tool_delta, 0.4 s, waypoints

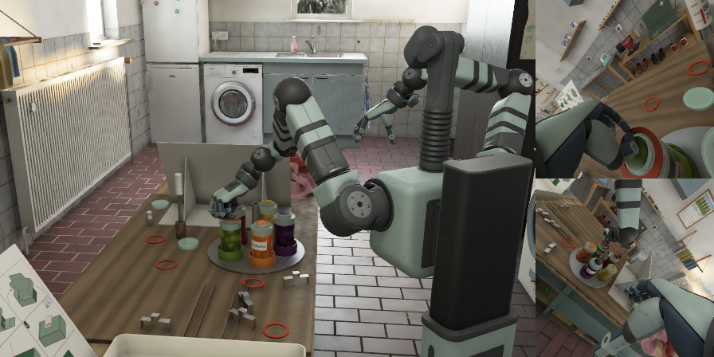R 300 387 1522, 1 100 0, -97 1 23, 81, tips 13 -10 103, 18 89 104, 3 90 105, -11 90 102. L -127 583 1416, -16 99 0, 84 14 53, 0, tips 15 -29 91, 16 -45 92, 6 -38 53, -8 -36 47. Base. Camera 720, 0 31 95, 100 0 0

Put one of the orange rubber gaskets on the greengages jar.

R500501500500500501500t500500500i500500500 L500499499500500500507t500506500i500492500m500500505r500502504 B500500499
